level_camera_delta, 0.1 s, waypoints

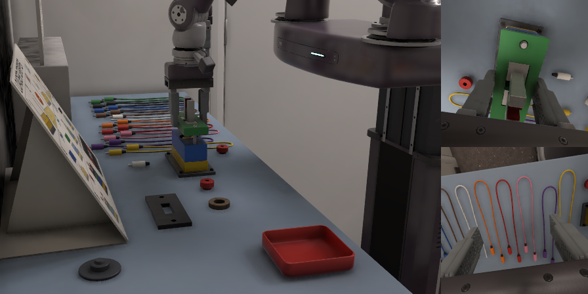R -56 205 1492, 0 100 0, 33 0 -94, 94. L -64 310 1203, 0 100 0, -96 0 -28, 52. Base. Camera 1264, 0 29 96, 100 -1 0

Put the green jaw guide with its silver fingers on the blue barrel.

R500500500500500500500 L499519500499500500494 B500501500
